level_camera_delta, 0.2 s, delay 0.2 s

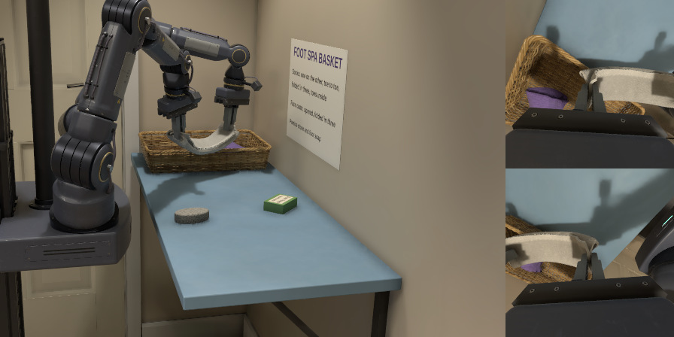R -199 387 1801, 3 96 27, -67 22 -71, 7. L -62 391 1952, -10 99 -3, -67 -10 -74, 8. Base. Camera 538, 1 26 97, 100 -4 0

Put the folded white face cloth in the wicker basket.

R473505605503542510499 L520505545501543503501
